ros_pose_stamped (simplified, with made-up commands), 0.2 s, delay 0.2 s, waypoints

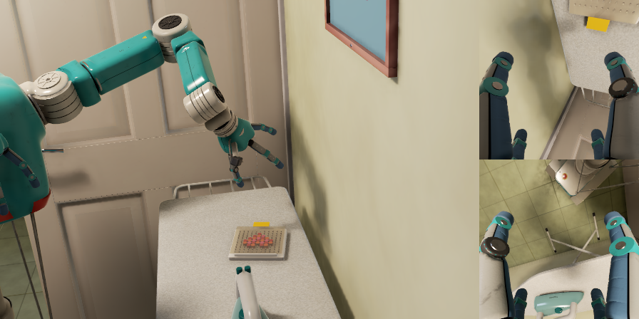R 349 60 1108, 0 0 -100, 0 100 0, 126, tips 0 -73 123, 72 0 123, 0 72 123, -72 0 123. L 318 631 1000, -11 61 -78, 14 -77 -62, 126, tips 0 73 123, 73 0 123, 0 -73 123, -73 0 123. Camera 1414 -62 1548, -79 47 -39, 54 84 -8
right_pose: {position: {x: 0.3486, y: 0.0595, z: 1.1078}, orientation: {x: 0.001, y: -1.000, z: 0.000, w: 0.001}}
right_gripper: {position: 0.1261}
right_thumb: {thumb_x: 0.0000, thumb_y: -0.0725, thumb_z: 0.1232}
right_index: {index_x: 0.0724, index_y: 0.0000, index_z: 0.1233}
right_middle: {middle_x: 0.0000, middle_y: 0.0724, middle_z: 0.1233}
right_ring: {ring_x: -0.0724, ring_y: 0.0000, ring_z: 0.1233}
left_pose: {position: {x: 0.3183, y: 0.6310, z: 1.0002}, orientation: {x: -0.940, y: -0.086, z: 0.029, w: 0.328}}
left_gripper: {position: 0.1261}
left_thumb: {thumb_x: 0.0000, thumb_y: 0.0725, thumb_z: 0.1232}
left_index: {index_x: 0.0728, index_y: 0.0000, index_z: 0.1231}
left_middle: {middle_x: 0.0000, middle_y: -0.0728, middle_z: 0.1231}
left_ring: {ring_x: -0.0728, ring_y: 0.0000, ring_z: 0.1231}

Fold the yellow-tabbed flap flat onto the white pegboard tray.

finished: true
